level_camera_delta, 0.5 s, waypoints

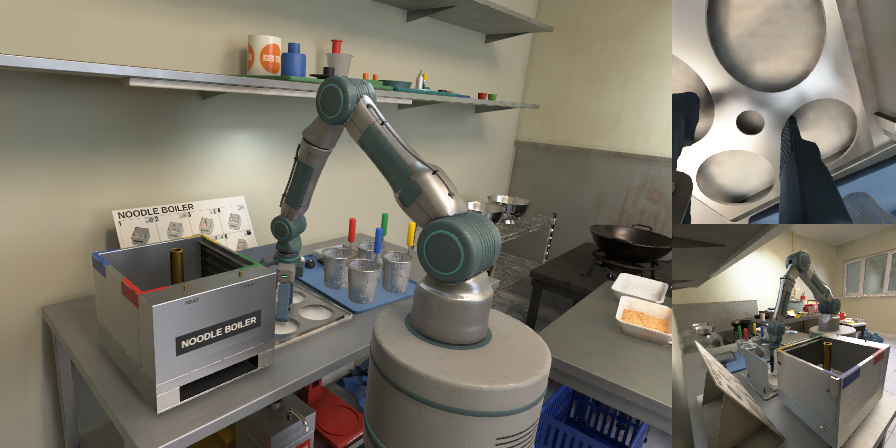R -106 584 1192, 0 99 12, 3 -12 99, 90. Base. Camera 602, 2 27 96, 100 -6 0

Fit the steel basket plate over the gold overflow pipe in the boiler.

R500493499500500500477 B500500500
